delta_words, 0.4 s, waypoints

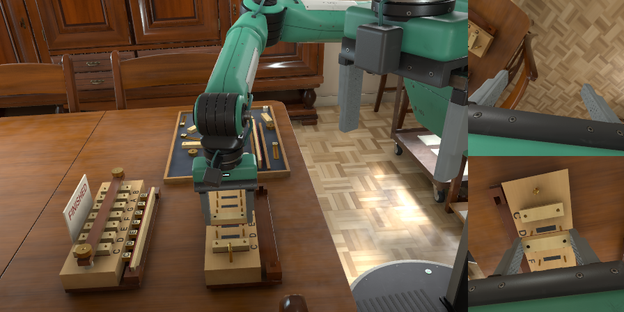R -37 475 634, 0 100 0, -100 0 -2, 67. L 144 188 361, 0 100 1, 48 0 -87, 110. Base. Camera 576, -3 48 88, 100 6 0

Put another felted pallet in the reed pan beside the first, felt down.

R down 7 near 1 tipaway 0 close 10 L away 1 tipaway 0 B499501500
